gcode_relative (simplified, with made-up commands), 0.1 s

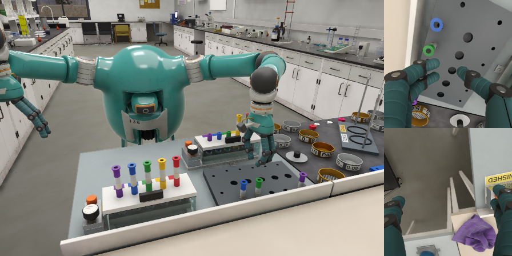R 553 -316 237, 1 0 -100, 0 100 0, 126, tips 0 -75 146, 12 74 147, -12 74 147. L 581 337 124, 3 0 -100, -92 -38 -3, 25, tips 0 22 145, 12 -20 147, -12 -20 147. Camera 1217 45 527, -90 14 -41, 15 99 1

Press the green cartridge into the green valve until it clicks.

T2 G91 G1 X8.3 Y-1.0 Z-6.5 A0.0 B0.0 C0.0 S25.6
